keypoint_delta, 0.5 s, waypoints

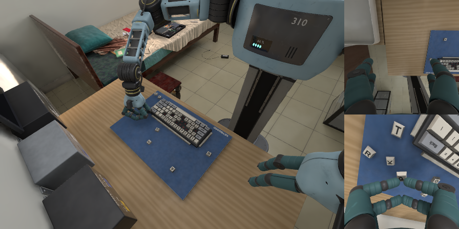R -204 556 419, -7 96 -25, 97 1 -24, 5, tips 19 -10 109, 19 11 110, -19 6 107, -19 -6 107. L 183 310 47, 0 100 0, -73 0 68, 112, tips 19 66 131, 19 -66 131, -19 -66 131, -19 66 131. Base. Camera 606, -7 79 61, 100 9 0

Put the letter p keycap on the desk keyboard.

R591502509564501494547501531t500505497i500493495m500497497r500503497 L500500500 B500500500
